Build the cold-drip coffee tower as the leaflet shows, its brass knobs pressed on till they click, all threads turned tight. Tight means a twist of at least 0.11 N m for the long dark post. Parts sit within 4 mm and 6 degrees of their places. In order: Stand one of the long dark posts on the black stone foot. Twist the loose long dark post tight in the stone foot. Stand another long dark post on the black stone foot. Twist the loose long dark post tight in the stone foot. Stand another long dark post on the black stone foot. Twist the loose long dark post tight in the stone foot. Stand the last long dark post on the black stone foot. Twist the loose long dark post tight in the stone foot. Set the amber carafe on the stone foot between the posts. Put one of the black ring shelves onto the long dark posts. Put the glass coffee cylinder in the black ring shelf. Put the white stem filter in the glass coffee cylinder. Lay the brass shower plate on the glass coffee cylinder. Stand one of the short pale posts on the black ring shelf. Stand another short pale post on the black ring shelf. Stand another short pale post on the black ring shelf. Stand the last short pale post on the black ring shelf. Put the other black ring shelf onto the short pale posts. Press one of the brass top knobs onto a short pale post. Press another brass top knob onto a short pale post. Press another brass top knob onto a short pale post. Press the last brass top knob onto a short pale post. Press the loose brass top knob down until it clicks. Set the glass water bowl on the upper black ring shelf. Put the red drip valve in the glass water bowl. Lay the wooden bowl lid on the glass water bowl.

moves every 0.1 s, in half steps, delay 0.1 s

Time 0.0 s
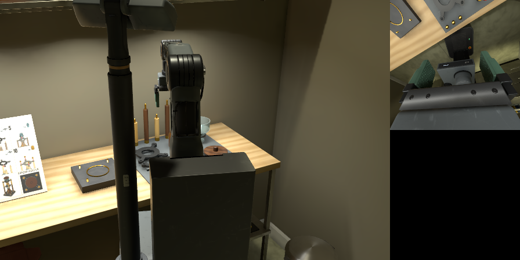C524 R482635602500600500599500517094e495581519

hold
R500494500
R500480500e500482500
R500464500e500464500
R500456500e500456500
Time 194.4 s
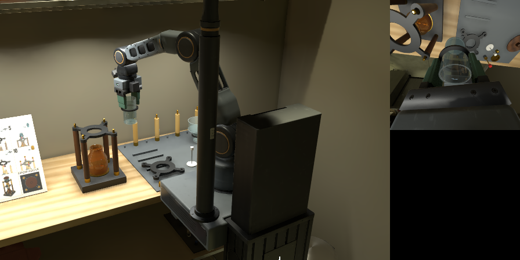C524 R433645628500600501562499578053e498578578

R393492446500474500500
R399512449500474500500
R425526462500480502500
R453528476500488502500
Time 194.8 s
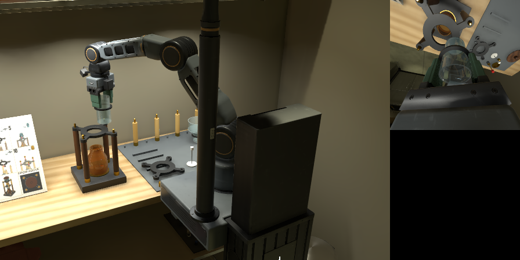C524 R410644616500600500546500589053e485586578

R480516489
R494506497
hold
hold
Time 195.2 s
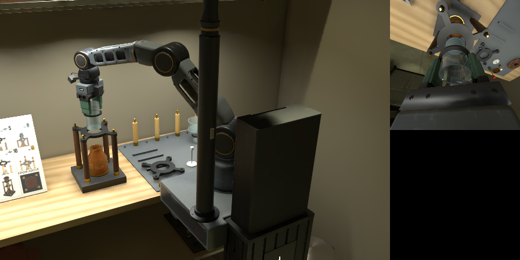C524 R406647613499600500543500590053e483588578

hold
hold
R500502502
R499506504
R499508504
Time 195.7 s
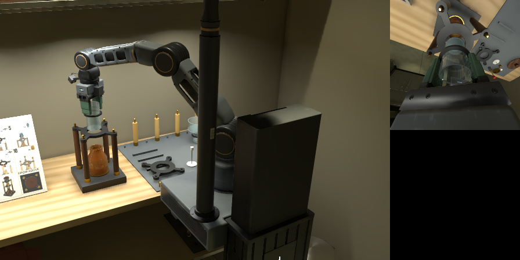C524 R406648614499600500543500590053e483588578

R500510502
R500510500
R500510500
R500510500
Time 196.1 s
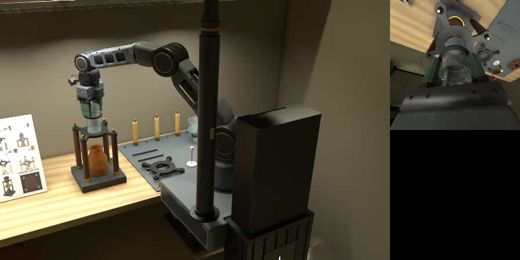C524 R406650614499600500543500590053e482588578

R500512500
R500512500
R500510500
R502510500
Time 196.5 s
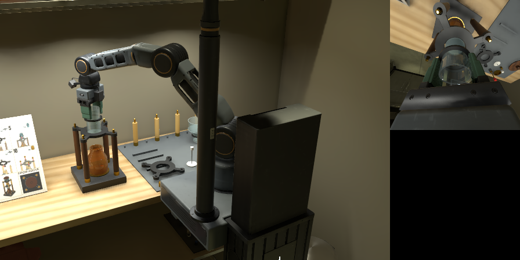C524 R406653614499600500543500590053e482589579

R502510500
R500510500
R500510500
R500510500
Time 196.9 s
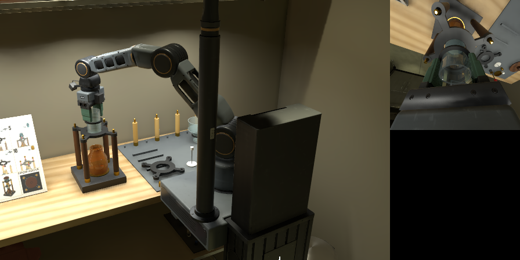C524 R406655614499600500543500590053e482589579

R500510500
R500510500
R500510500
R500510500
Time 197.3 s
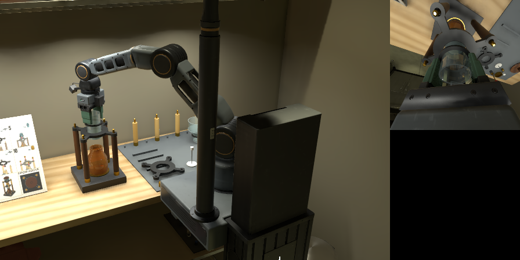C524 R406658614499600500543500590053e481590579

R500510500
R500510500
R502510500
R502510500
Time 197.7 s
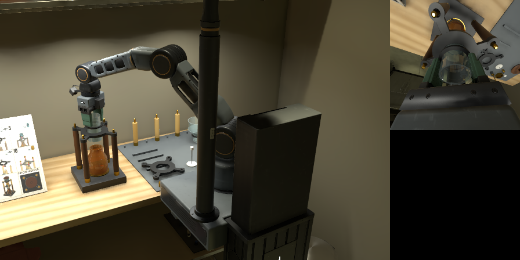C524 R406660614499600500543500590053e481590579

R500510500
R500512500
R500512500500498500500
R500510500
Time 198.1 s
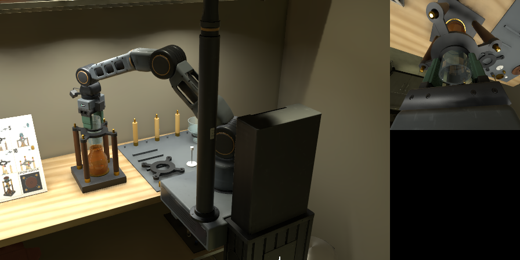C524 R406663614499600500542500591053e480591579

R500510500
R500510500
R500508500
R500500500
hold
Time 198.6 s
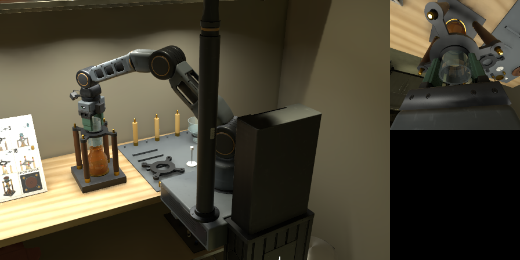C524 R406664614499600500542500591053e480591580

hold
hold
hold
hold
R500500500500500500515
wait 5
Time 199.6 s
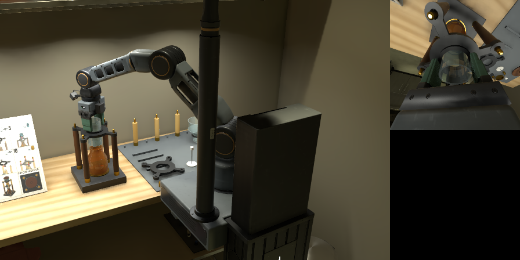C524 R406664614499600500542500591068e480591580

hold
R500484500
R500458500
R502446498500502500500
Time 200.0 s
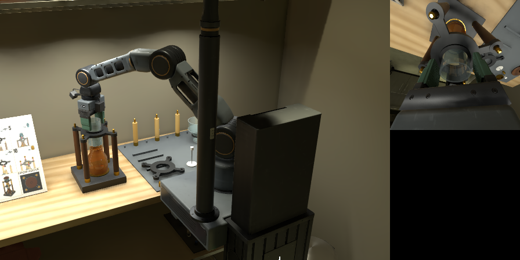C524 R406660614499600500542500591068e481590579

R506454501498504498500
R529466507495508491500
R564474517492516487500
R595482524491522482500
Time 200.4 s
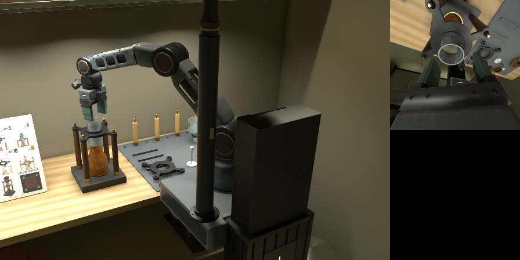C524 R413652616505600497549500587068e485587579

R613490529487524480462
R621498530485524479500
R625502530485524481500
R625506530485524481500
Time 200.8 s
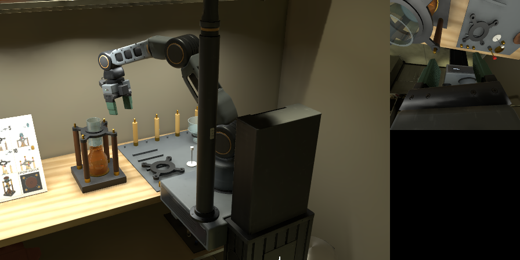C524 R439651622517597485564501577063e496580582

R623514530485524481500
R619528529483524481500
R617538529481524481500
R609552528481526483500
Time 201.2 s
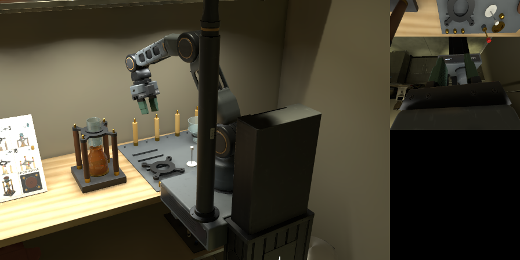C524 R465656629526591468577500564030e504579586

R601566525480526485500
R596576522478524486500
R588584520478524486500
R578588519480522489500
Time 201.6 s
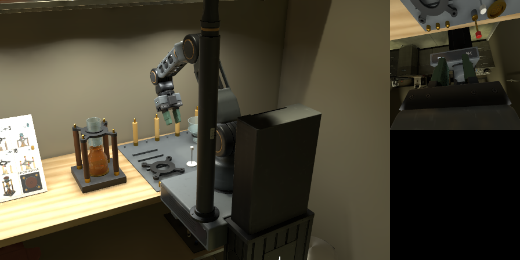C524 R484670634527583451587501549030e507582595

R574588518481522491500
R563574514485518492500
R545554511489512494500
R523530506492508497500
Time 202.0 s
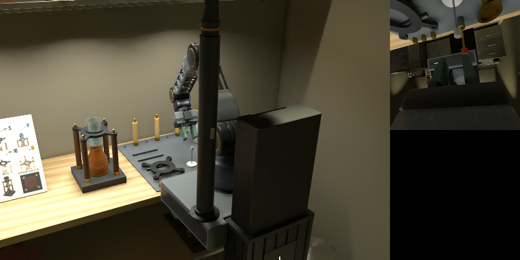C524 R500689638524572435594500535030e510595612

R510510502
hold
hold
R498502502
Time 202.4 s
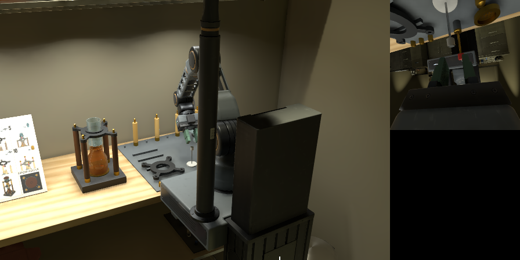C524 R501690638523571434594500533030e511597613

R498514502
R500526502502498500500
R500528502
R500522500500500502480
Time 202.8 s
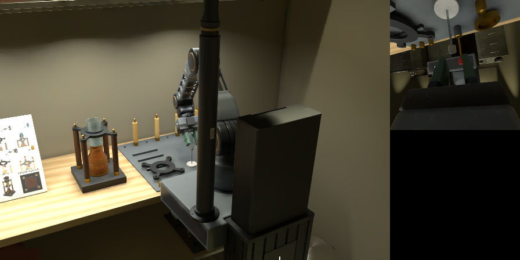C524 R501694639524572435594500534030e510598615

R500512500
R500504500500500500500
hold
hold
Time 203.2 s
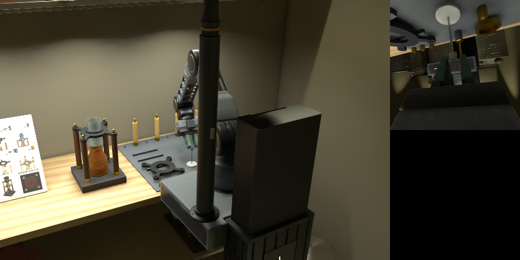C524 R501696639523572434594500534017e510600616

hold
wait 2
R500474500
R500448500
R500442498
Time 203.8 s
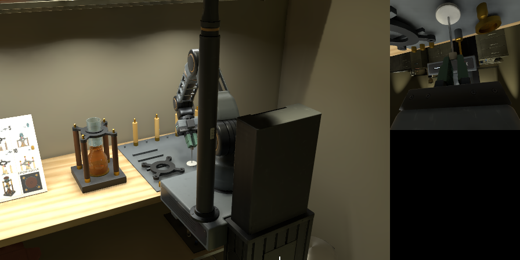C524 R501692639523572435594500534013e511597613

R498444498500502500500
R482444497500506500500
R463442490498510500500
R438434482498512500500
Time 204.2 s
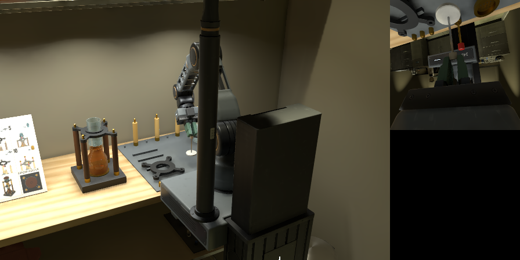C524 R498679638521572434595500531013e511591608

R418428479500516500500
R411428475500518500500
R409430475498518500500
R407430475498516500500
